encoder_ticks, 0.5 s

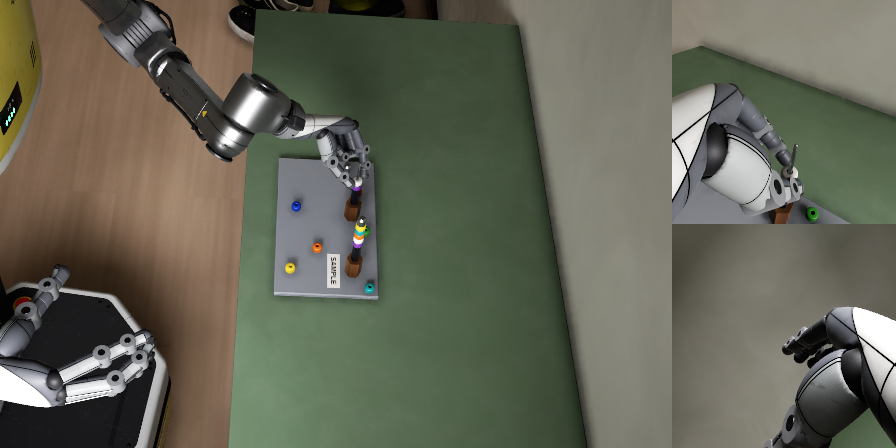R joints -8 37 65 130 -80 68 -107, 362 -419 558, 54 84 7, 84 -54 -4, 104, tips 9 -10 133, 25 112 135, 7 113 135, -11 113 131. L joints 13 25 -42 112 -19 -76 118, 613 160 120, 51 -40 -76, -62 -78 0, 6, tips 16 -35 134, 17 -67 135, 7 -48 71, -11 -46 63. Torso joints 827. Base. Camera 586 -930 1444, 0 60 -80, 99 11 9
1953,2467,2793,3523,1135,2820,833,104,9,-10,133,25,112,135,7,113,135,-11,113,131,2198,2335,1570,3319,1835,1179,3390,6,16,-35,134,17,-67,135,7,-48,71,-11,-46,63,827,0,0,2048

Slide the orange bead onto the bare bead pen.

1953,2467,2793,3523,1135,2820,834,104,9,-10,133,25,112,135,7,113,135,-11,113,131,2193,2337,1570,3322,1833,1181,3391,12,15,-30,134,16,-71,135,7,-47,78,-11,-44,69,827,0,0,2048
